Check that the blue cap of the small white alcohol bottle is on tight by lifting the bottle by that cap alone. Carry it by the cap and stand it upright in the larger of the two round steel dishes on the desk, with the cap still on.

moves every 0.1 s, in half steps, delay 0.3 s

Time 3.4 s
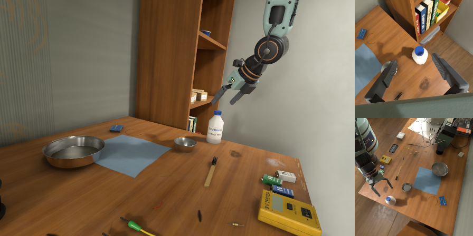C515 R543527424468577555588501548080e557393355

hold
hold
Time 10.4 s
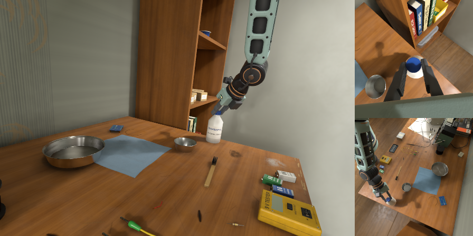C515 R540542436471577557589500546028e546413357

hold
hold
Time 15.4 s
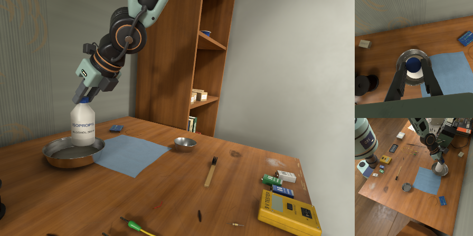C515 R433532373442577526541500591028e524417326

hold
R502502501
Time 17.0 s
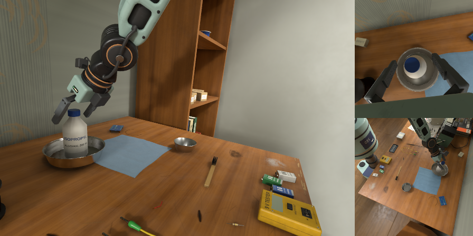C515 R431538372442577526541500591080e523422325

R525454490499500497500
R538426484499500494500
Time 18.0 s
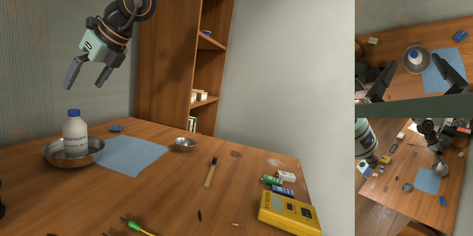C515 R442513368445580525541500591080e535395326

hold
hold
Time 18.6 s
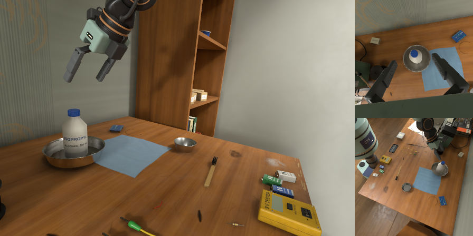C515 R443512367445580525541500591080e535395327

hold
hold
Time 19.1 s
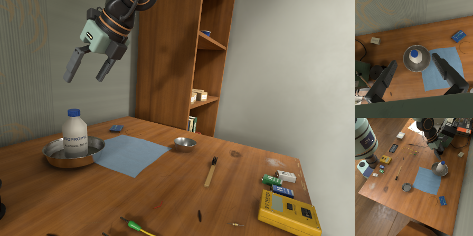C515 R443512367445580525541500591080e535395327

done
